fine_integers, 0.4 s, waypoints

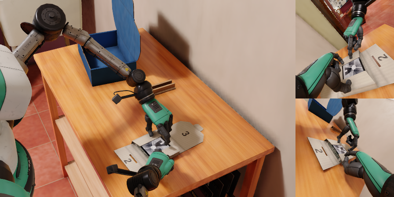R 492 56 7, 22 27 -94, 57 74 34, 0, tips 32 78 95, 29 111 121, 5 40 64, -10 38 59, -22 37 54. L 531 173 35, 6 -14 -99, -43 89 -15, 37, tips 15 -13 118, 15 -85 118, 6 -44 74, -10 -40 66, -22 -39 60. Camera 238 -678 924, 22 75 -62, 96 -28 0
49173,5576,655,9653,28210,4981,0,3218,7753,9465,2865,11105,12086,508,4005,6409,-983,3782,5863,-2210,3711,5446,53097,17349,3454,-6893,30263,-2276,3702,1529,-1252,11755,1525,-8531,11818,599,-4378,7383,-988,-4021,6589,-2162,-3874,6001

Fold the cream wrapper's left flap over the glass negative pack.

49395,5245,130,9668,28247,4860,0,3269,7812,9427,2731,10426,12312,506,4007,6400,-986,3787,5846,-2196,3713,5445,53068,17177,2677,-6470,30750,-104,5012,1652,-186,12325,1529,-8894,12391,599,-4368,7438,-1018,-4020,6656,-2141,-3875,6013
